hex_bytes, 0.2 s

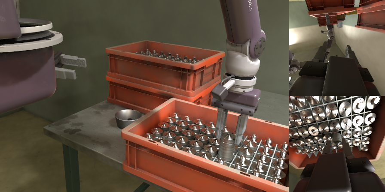R 216 316 571, -1 100 0, 84 1 -54, 35. L -196 218 781, 96 3 -26, 26 -28 92, 60. Camera 446, 1 36 93, 100 -3 0

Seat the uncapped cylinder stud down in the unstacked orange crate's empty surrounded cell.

7FF7FB7EE800800800BC48018017FC8008008005D3
